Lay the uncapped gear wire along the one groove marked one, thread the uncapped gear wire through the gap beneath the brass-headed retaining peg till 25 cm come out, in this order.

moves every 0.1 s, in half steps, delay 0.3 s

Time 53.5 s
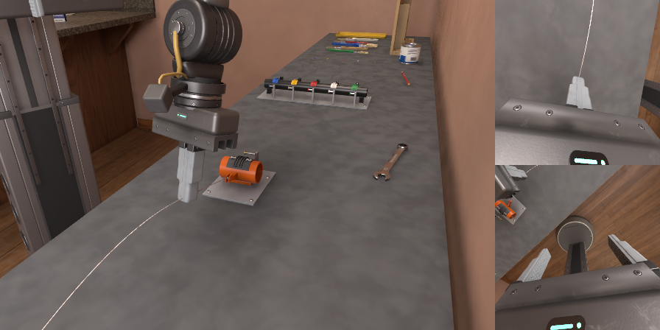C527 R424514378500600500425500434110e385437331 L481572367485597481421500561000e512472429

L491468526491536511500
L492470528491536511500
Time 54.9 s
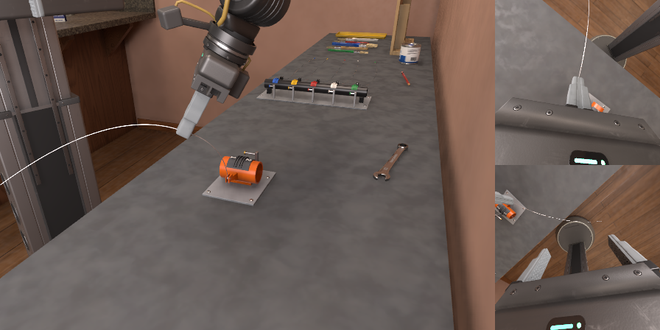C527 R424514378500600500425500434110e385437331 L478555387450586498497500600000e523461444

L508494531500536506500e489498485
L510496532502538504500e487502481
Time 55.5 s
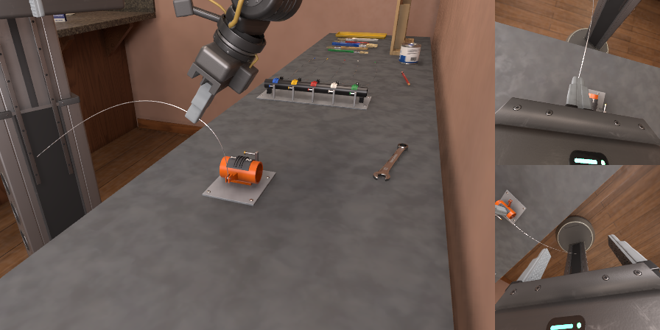C527 R424514378500600500425500434110e385437331 L481553398449583523541500591000e519458439

L513498524502540501500e472498468
L513500522502540501500e469502466
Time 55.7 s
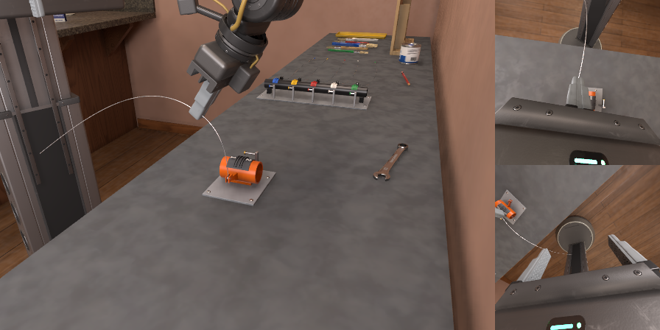C527 R424514378500600500425500434110e385437331 L482553400450582528550501586000e517458437

L514502520503538500500e466502466
L516500519503538500500e466496469
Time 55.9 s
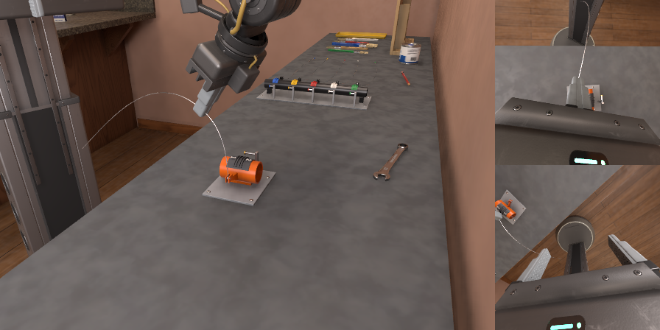C527 R424514378500600500425500434110e385437331 L484552404456582537565501576000e513458433

L516500519502538501500
L515502516502538501500
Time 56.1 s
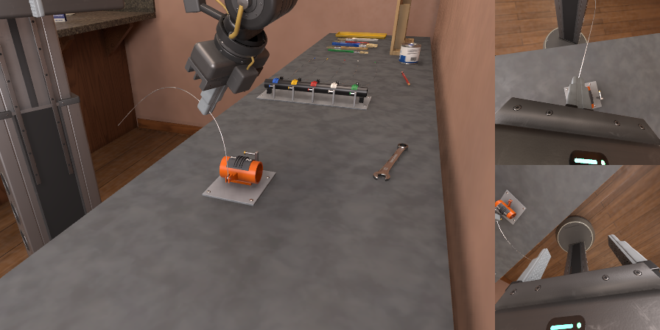C527 R424514378500600500425500434110e385437331 L486553406461581544575500566000e510458429

L517502514502538501500
L518500513503538500500e465494473
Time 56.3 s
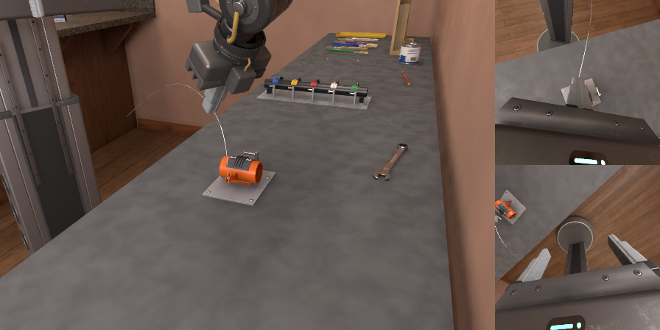C527 R424514378500600500425500434110e385437331 L487552407466581548582500557000e508458428

L518502513501538498500e471498478
L518504513501540498500e472494481
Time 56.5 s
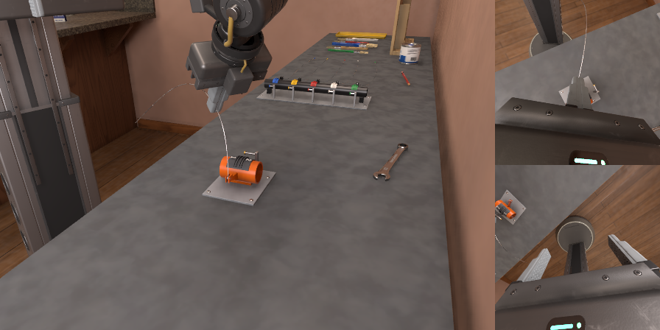C527 R424514378500600500425500434110e385437331 L489553409473580553589500545000e505456425

L518504513500540500500
L518502513500538500500
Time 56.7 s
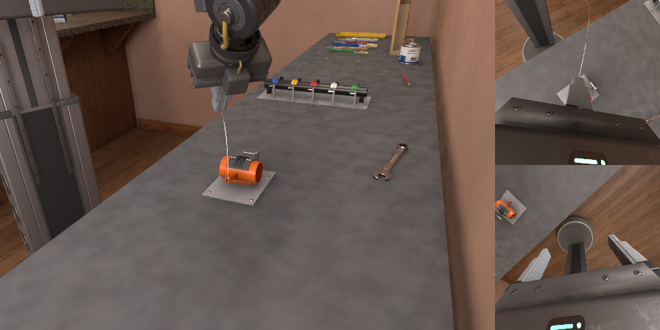C527 R424514378500600500425500434110e385437331 L491553410482580557596500529000e499455421

L519504511501538498500e479494487
L519504508500538500500e488498492
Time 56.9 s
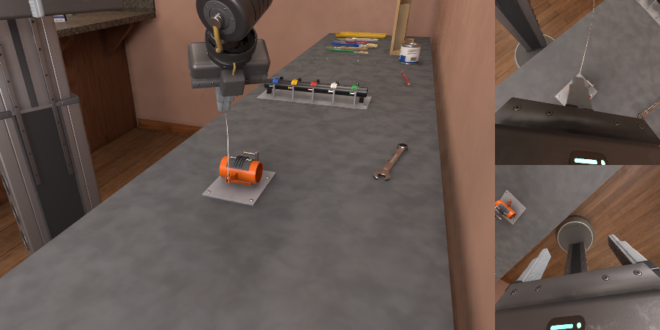C527 R424514378500600500425500434110e385437331 L493553411489580559598500518000e498455420

L518506510499538502500e498500499
L519506508494538500500e500490503
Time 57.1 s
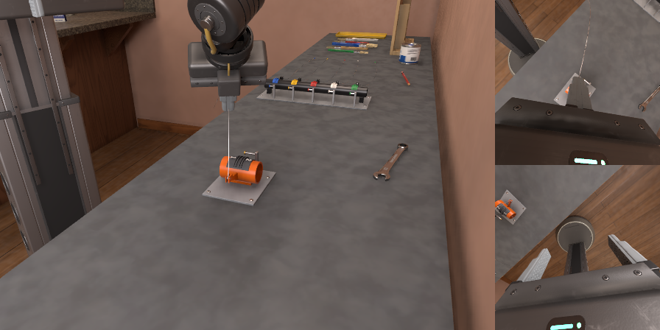C527 R424514378500600500425500434110e385437331 L495554413497580560600500505000e495454419

L519508511493538499500e505486507
L520512514490536502500e523492517
